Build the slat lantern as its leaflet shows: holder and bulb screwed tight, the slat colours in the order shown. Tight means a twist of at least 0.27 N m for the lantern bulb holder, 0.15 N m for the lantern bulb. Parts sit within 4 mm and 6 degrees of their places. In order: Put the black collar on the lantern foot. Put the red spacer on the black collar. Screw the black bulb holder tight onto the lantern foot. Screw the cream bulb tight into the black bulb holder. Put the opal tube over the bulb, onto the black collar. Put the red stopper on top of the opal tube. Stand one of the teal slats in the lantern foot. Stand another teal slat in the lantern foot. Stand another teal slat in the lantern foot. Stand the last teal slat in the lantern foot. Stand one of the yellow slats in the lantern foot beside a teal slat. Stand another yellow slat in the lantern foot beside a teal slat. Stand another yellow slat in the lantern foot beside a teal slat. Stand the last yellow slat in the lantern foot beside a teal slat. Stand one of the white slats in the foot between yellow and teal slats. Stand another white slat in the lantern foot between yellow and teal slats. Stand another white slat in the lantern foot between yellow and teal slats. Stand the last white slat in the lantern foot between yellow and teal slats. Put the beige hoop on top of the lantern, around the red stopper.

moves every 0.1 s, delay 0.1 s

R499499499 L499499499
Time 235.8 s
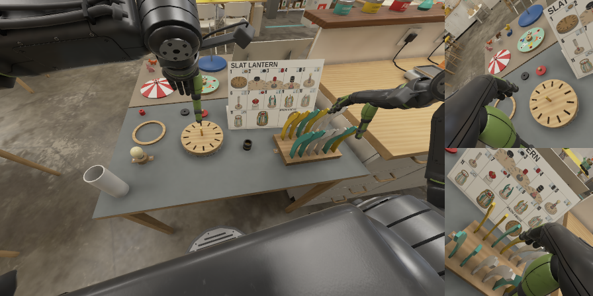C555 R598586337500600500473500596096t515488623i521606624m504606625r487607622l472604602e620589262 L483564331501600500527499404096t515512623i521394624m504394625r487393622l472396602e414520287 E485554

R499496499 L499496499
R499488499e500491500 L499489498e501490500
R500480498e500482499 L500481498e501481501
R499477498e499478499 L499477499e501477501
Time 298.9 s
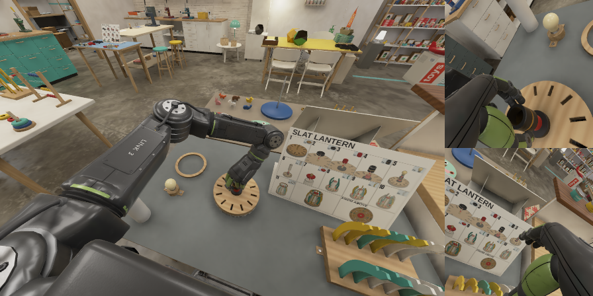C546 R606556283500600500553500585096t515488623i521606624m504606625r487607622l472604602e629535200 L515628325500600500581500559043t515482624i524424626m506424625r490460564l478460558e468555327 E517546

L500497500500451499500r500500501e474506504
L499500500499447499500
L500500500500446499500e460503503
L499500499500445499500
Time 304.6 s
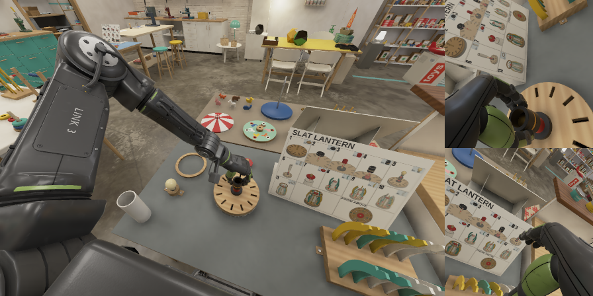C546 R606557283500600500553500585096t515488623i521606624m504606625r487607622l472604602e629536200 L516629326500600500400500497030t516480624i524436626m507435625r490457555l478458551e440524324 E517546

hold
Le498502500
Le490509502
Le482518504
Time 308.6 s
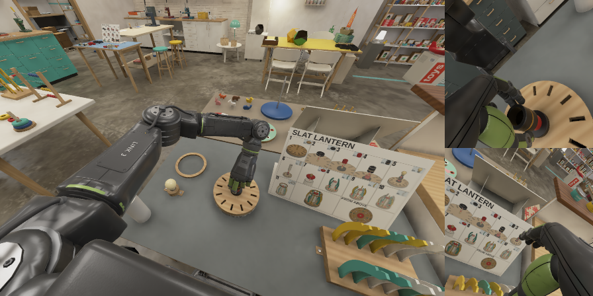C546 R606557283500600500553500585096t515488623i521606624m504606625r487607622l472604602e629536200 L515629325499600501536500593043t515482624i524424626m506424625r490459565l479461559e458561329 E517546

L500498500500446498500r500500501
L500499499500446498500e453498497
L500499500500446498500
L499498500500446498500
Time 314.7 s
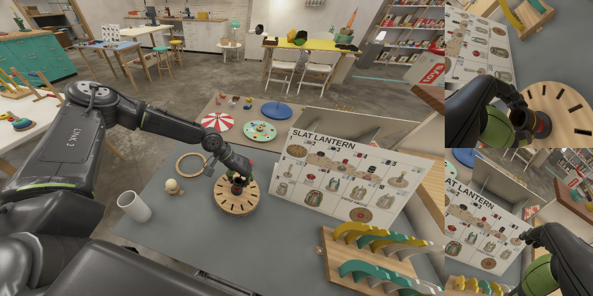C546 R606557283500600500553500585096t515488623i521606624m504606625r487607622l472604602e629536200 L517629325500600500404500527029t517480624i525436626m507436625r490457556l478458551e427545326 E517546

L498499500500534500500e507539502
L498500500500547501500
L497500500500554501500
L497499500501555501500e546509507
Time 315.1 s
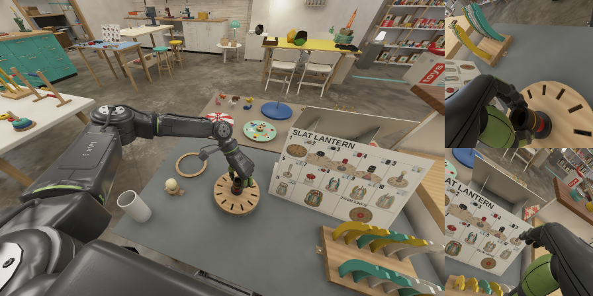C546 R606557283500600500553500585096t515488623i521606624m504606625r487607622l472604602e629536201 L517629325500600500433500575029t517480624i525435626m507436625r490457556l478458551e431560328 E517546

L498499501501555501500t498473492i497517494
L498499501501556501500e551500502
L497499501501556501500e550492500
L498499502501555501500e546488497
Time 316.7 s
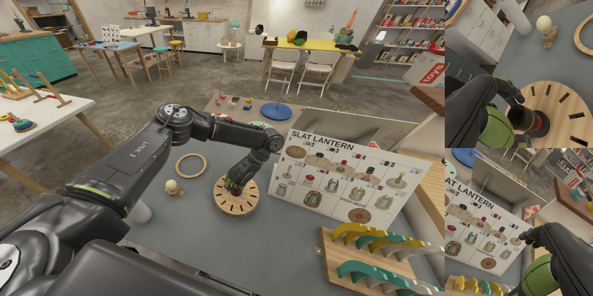C546 R606558283500600500553500585096t515488623i521606624m504606625r487607622l472604602e629537200 L515630326500600500587500549046t515483624i524423625m507423625r490460562l478460556e469559327 E517546

L498499499500471500500i500501500l500500502
L498500500500457499500r500500502e481507504
L499500499500449499500r500500502l500500501
L500499499500447499500r500499501e466505504
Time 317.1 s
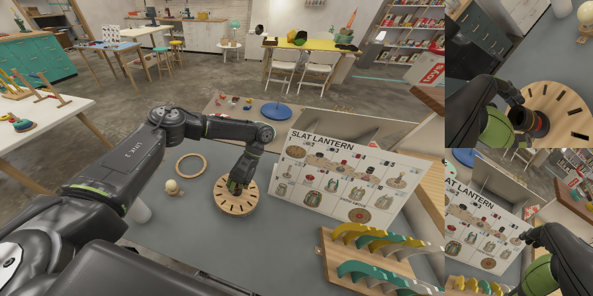C546 R606558283500600500553500585096t515488623i521606624m504606625r487607622l472604602e629537200 L515630325500600501553500585044t515483624i524424625m507424625r490460565l478461559e463561328 E517546

L500498499500446499500
L500499499500446499500e453502500
L500499500500446498500
L500499500500446498500e451496495
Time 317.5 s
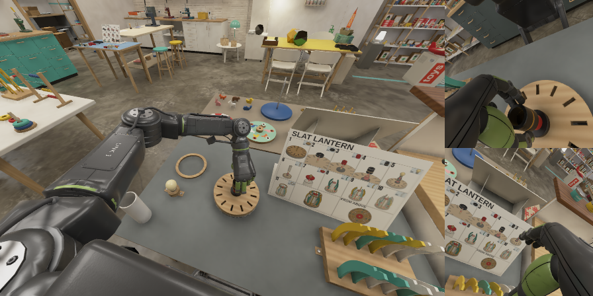C546 R606558283500600500553500585096t515488623i521606624m504606625r487607622l472604602e629537200 L515631325499600501475499597044t515483624i524424625m507424625r490460566l479461560e447563329 E517546

L499499500500446498500
L499499500500447498500
L499498500500453498500e473478494
L500498499500464498500
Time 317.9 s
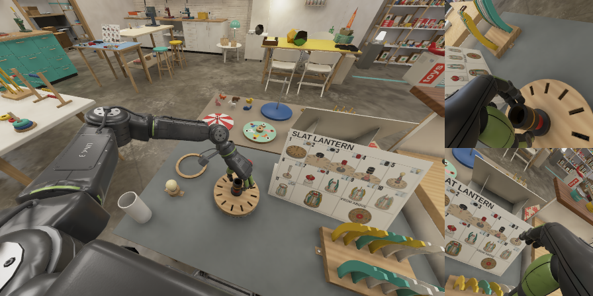C546 R606558283500600500553500585096t515488623i521606624m504606625r487607622l472604602e630537200 L516631326499600500410499543043t515483624i524424625m507424625r490460566l479461560e426557326 E517546

L500498499500473499500
L499499499500476499500
L499499500500477499500e504475500
L498499498500477500500
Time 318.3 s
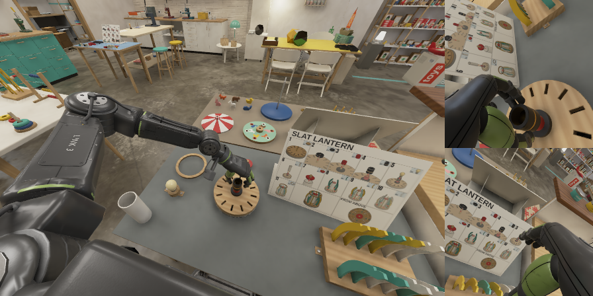C546 R606559283500600500553500585096t515488623i521606624m504606625r487607622l472604602e629537200 L516631326500600501400500510043t515483624i524424625m507424625r490460566l479461560e423551326 E517546

L498499498499477500500
L499500498499477500500
L499500500500476500500
L499499500501473500500
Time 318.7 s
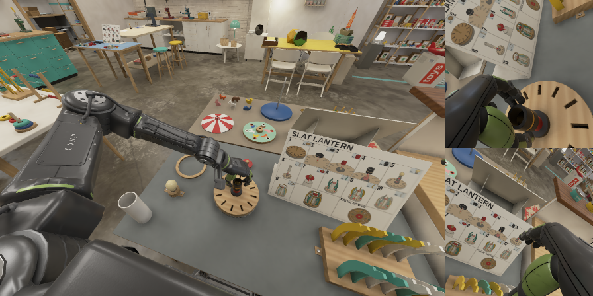C546 R606559283500600500553500585096t515488623i521606624m504606625r487607622l472604602e629538200 L516631326499600500403499476043t515483624i524424625m507424625r490460566l479461560e423549325 E517546

L499499500500464500500e504526501
L499500500500454500500
L499500500501448499500e531524507
L499499500501446499500
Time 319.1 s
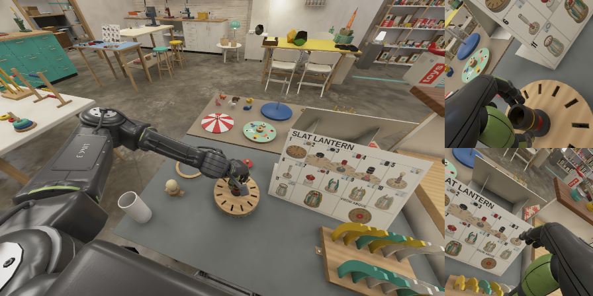C546 R606558283500600500553500585096t515488623i521606624m504606625r487607622l472604602e629537200 L516630326500600500433499426043t515483624i524424625m507424625r490460566l479461560e425560326 E517546

L499499500501446500500e549521506
L498500499500446501500
L498499498500445501500e552509502
L498500498500447500500t500495500i500505500m500504500e551489502
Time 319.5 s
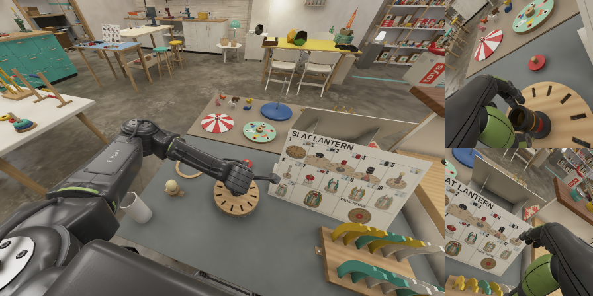C546 R606559283500600500553500585096t515488623i521606624m504606625r487607622l472604602e629537200 L515631326501600500508500400043t515483624i524424625m507424625r490460566l479461560e443570328 E517546

L499498499500457501500e541482501
L499498499500469501500i500505500m500504500e527485500
L498499499500483501500t500502500i500505500m500504500
Li500505500m500504501
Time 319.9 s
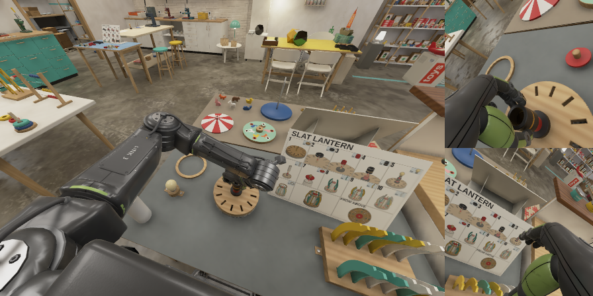C546 R606558283500600500553500585096t515488623i521606624m504606625r487607622l472604602e629537200 L515630326500600501561500420036t515480624i524429625m507429625r490460566l479461560e459565328 E517546

Li500505500m500504501
Li500501500m500505500
Lm500506500
Lm500506500
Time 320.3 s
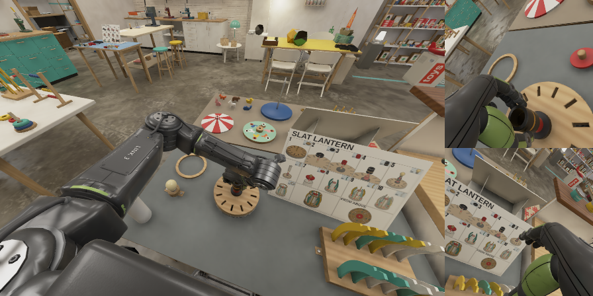C546 R606558283500600500553500585096t515488623i521606624m504606625r487607622l472604602e629537200 L515630326500600501562501422034t515482624i524432626m507433626r490460566l479461560e460565328 E517546

Lt501491499i499506499m499504498r500500499l500500499
Lt501482497i499510498m499507496r500500497l501500497e500506499
Lt502474494i498514496m499512494e498513498
Lt503472492i498515495m499514494r500500497e496514498
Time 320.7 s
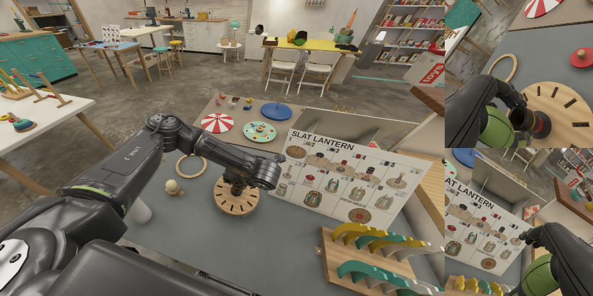C546 R606558283500600500553500585096t515488623i521606624m504606625r487607622l472604602e629537200 L515630326499600500562501422031t515479624i524433626m506434625r490460564l479461558e460566328 E517546

L500500499500509499500r500500497l501500497
L501500499500521499500t502479495i498512497m500511496
L501500500499536500500i498512496r500500497
L501500500499548500500t502477494i498514496m500512495r500500497l500500498
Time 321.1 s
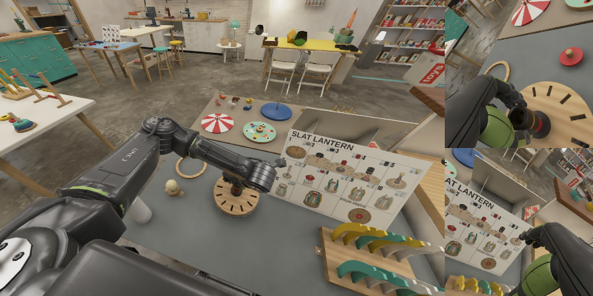C546 R606559283500600500553500585096t515488623i521606624m504606625r487607622l472604602e629537200 L516631326500600500544500410029t515478624i524433626m505434625r490460561l480461555e457568328 E517546

L501500499500554500500t503474492i498515495m500514494l500500498e461478503
L500500499500555500500r500499498e456476500
L500500499500555499500m500513495l500499498
L500500498500555499500r499499499e455480493
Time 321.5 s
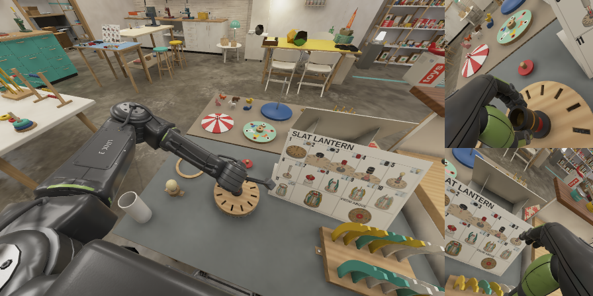C546 R606558283500600500553500585096t515488623i521606624m504606625r487607622l472604602e629537200 L516631327500600500467500406029t515479624i524434625m506435625r491460558l479461553e441559329 E517546

L500500498500555500500
L500500498499554500500t502473492m500512495r499499499l500499499e479471493
L500499498499539499500
L499498499500520498500
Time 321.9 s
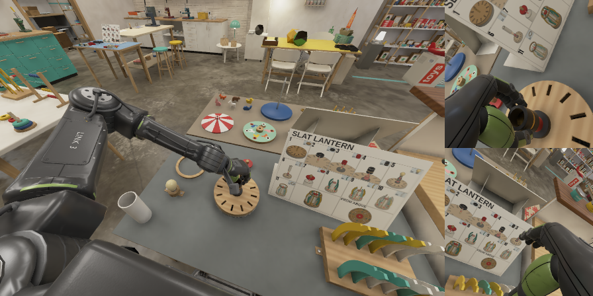C546 R606558283500600500553500585096t515488623i521606624m504606625r487607622l472604602e629537200 L517630326499600500409499458029t515479624i524434625m506435625r490459557l479459551e427548326 E517546

L500499499500511499500t501475493m500511496r500498499l500499500
L500499499500508500500t500482496i498510497m500508497
L499498499500508500500t501480495i498511497
L499498499500508500500t501481496
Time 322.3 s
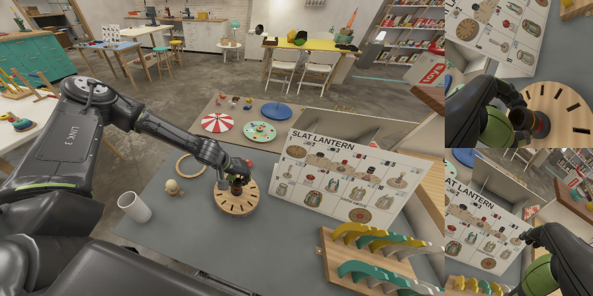C546 R606558283500600500553500585096t515488623i521606624m504606625r487607622l472604602e629537200 L517630326500600500403500474030t515479624i524434625m506435625r490457556l478458551e427542326 E517546

L500499499500509500500i498511497
L500498499500509500500
L499498499500508500500
L499498499500508499500
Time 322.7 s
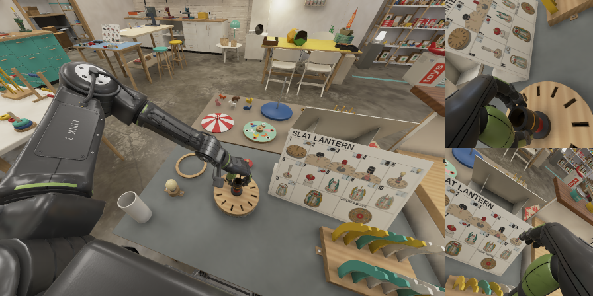C546 R606558283500600500553500585096t515488623i521606624m504606625r487607622l472604602e629537200 L517630325500600500401500488030t515480624i524434625m506435625r490457556l478458551e431536326 E517546

L499498501501508499500e521478498
L499498502501508500500e509492500
L500498501501509500500t499479495e490513502
L500499500500513500500t498476493i498513496m500508497
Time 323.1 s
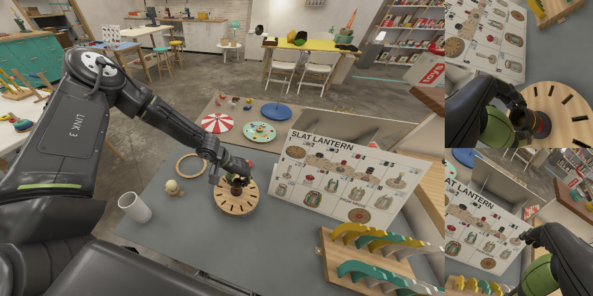C546 R606559283500600500553500585096t515488623i521606624m504606625r487607622l472604602e629537200 L516631326500600500400500500030t517480624i524434625m506436625r490457556l478458551e436531326 E517546

L499499500500518500500t498473492i498514496m500509497
L499499500500520500500t499471491i498515495m500510496e480542502
L499499500500520500500t499472492e488538501
L499499500500519500500e492534500
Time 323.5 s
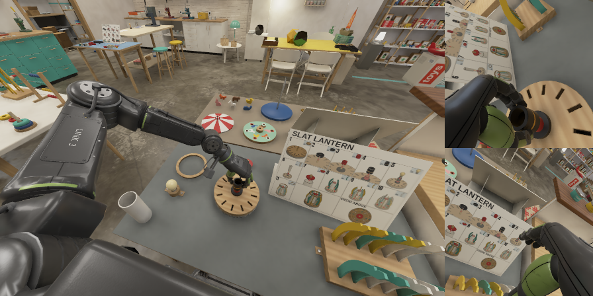C546 R606559283500600500553500585096t515488623i521606624m504606625r487607622l472604602e630537200 L517631325500600500404500529029t515479624i524434625m506436625r490457556l478458551e427549327 E517546

L499499500500526500500e500536500
L498500500501540500500
L498500500501551500500
L498500500500555501500
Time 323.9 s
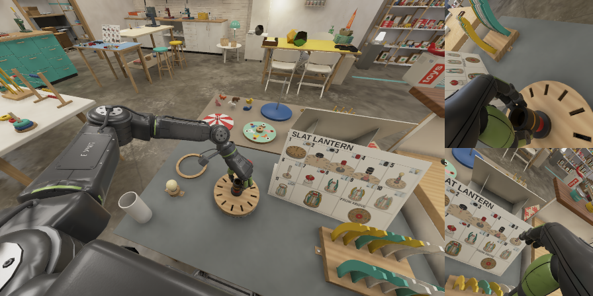C546 R606559283500600500553500585096t515488623i521606624m504606625r487607622l472604602e630538200 L517631325501600500426500568029t515479624i524434625m506435625r490457556l478458551e429560327 E517546

L498500500500555501500e548506506
L498499500501555501500
L498499500501556501500e551497501
L498499501501556501500e548492498
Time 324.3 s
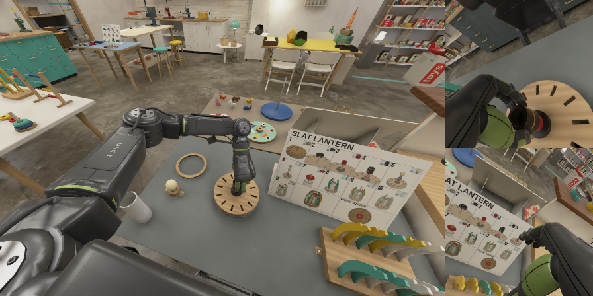C546 R606558283500600500553500585096t515488623i521606624m504606625r487607622l472604602e629537200 L516631325501600500499500600029t515479624i524434625m506435625r490457556l478458551e448563329 E517546

L498499501501555501500
L498499501501555501500e537492495
L498499501501549501500t499485497i499509498m500506498
L499499501501535501500t500499500i500501500m500501500
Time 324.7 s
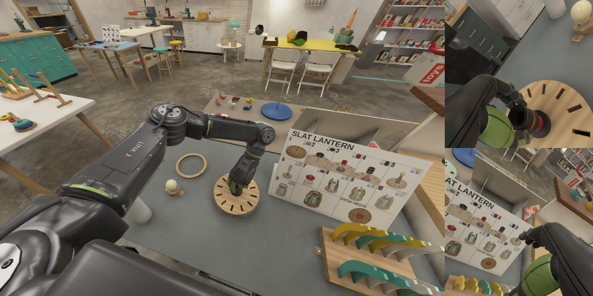C546 R606558283500600500553500585096t515488623i521606624m504606625r487607622l472604602e629537200 L515630325501600499572500569029t514478624i524433625m506434625r490457556l478458551e465559328 E517546

L499499501501520501500t501502500i500498500m500498500
L499499500501509500500t500504500i499497500m500497500
Lt500507499i499492499m500491499r500501502l500501501
Lt500505500i499492499m500490499r500502503l501502503
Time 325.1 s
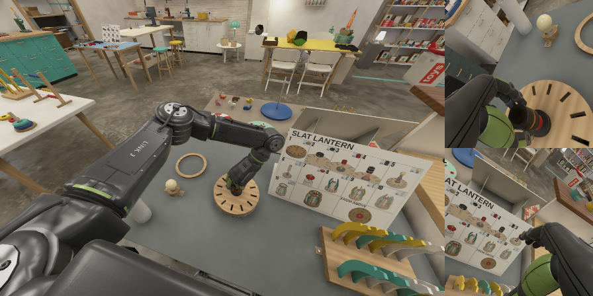C546 R606558283500600500553500585096t515488623i521606624m504606625r487607622l472604602e629537200 L515630325501600499588500548036t515481624i524429626m506431626r490457556l478458551e469558327 E517546

Lt500501500r500502507l501502506
L497499500500495501500i500499500m500498500r500500504l501502504
L497499500501485501500t500498500r500501503l500500502e496500500
L497499500501473500500r500500502l500500502
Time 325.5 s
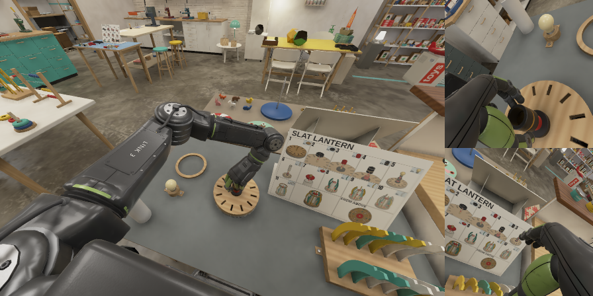C546 R606558283500600500553500585096t515488623i521606624m504606625r487607622l472604602e629537200 L515630326500600500585500553046t515484624i523423625m506423625r490458562l479461556e469558327 E517546

L499500500500460499500t500499500m501501500
L499501499500452499500r500500502e476507505
L499498499500449499500r500500502l500500502
L499498499500449499500
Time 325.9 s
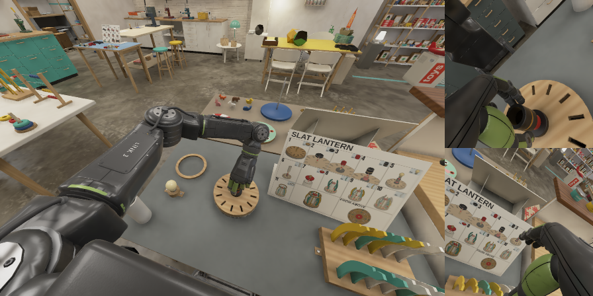C546 R606559283500600500553500585096t515488623i521606624m504606625r487607622l472604602e629537200 L515631325499600501538499592044t515483624i524424625m507424625r490459564l478461558e461561328 E517546

L500498499500449499500r500501501l501500501e461502502
L500499499500449499500r500501501
L500499500500449499500e455496497
L499499500500449498500
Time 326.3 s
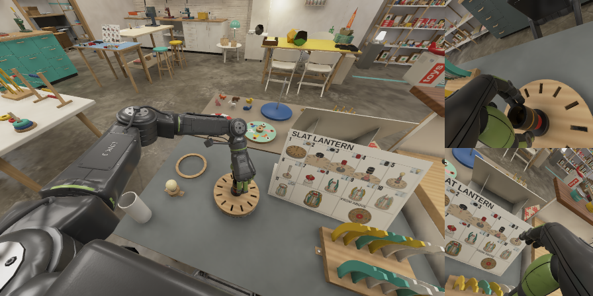C546 R606558283500600500553500585096t515488623i521606624m504606625r487607622l472604602e629537200 L516631325498600501455499589044t515482624i524424625m507424625r490460566l479461559e439561329 E517546

L499499500500450498500e459489493
L499498500500453498500
L500498499501460498500e479479495
L500498499501466499500e490471497
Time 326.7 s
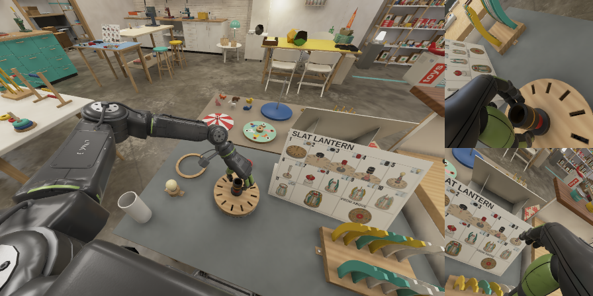C546 R606558283500600500553500585096t515488623i521606624m504606625r487607622l472604602e629537200 L516631326499600500411499545044t515482624i524424625m507424625r490460566l479461559e428557327 E517546

L500498500500470499500
L499499499500473499500
L499498498500476499500e497491498
L498499497499478500500e490514498
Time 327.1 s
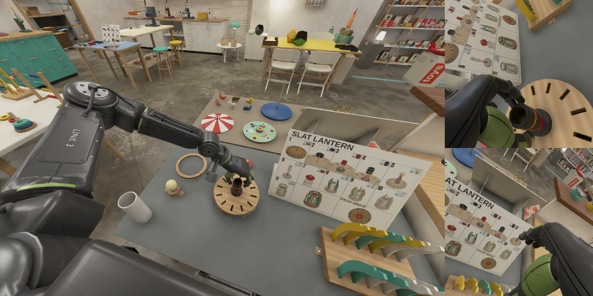C546 R606559283500600500553500585096t515488623i521606624m504606625r487607622l472604602e629537200 L516631326499600501400499504044t515482624i524424625m507424625r490460566l479461559e426545326 E517546

Re500499500 L498500498499476500500e485531497
Re500499500 L499500500500468500500e486546495
L498502500500458500500e495549496
L498499502501452500500
